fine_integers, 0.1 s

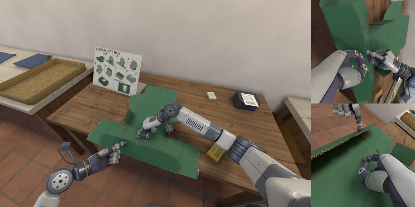R 476 -18 6, -13 7 -99, 17 98 4, 0, tips 33 78 94, 29 110 121, 6 40 64, -10 37 59, -22 38 55. L 375 102 96, 14 -98 12, -64 0 77, 0, tips 32 -78 94, 29 -103 123, 6 -41 64, -10 -37 59, -22 -37 55. Base. Head -7 45. Camera 128 -9 603, 71 -9 -70, -12 -99 0
47566,-1846,579,-2581,-29960,-849,0,3300,7760,9411,2857,11013,12139,551,4038,6377,-955,3747,5880,-2205,3755,5478,37475,10177,9630,14354,-3968,6693,0,3236,-7834,9408,2934,-10325,12301,561,-4052,6397,-988,-3747,5909,-2197,-3750,5480,0,0,0,-1247,7808

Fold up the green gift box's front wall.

47373,-2621,-1059,-2631,-29879,236,0,3294,7752,9414,2379,7972,12690,553,4040,6368,-959,3749,5871,-2196,3791,5461,39616,9281,7564,14647,-4247,6134,0,3228,-7848,9393,3169,-10740,12170,564,-4059,6398,-994,-3772,5897,-2121,-3687,5498,5,-1,-1,-1247,7801
